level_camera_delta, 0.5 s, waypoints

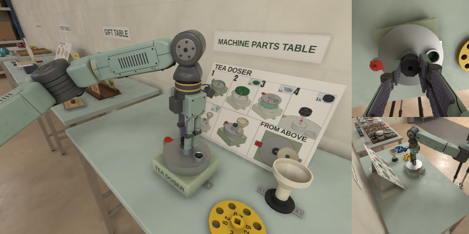R 28 301 409, 0 100 0, 54 0 -84, 31. Camera 425, -1 49 87, 100 1 0

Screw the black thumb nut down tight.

R500499500500618502490
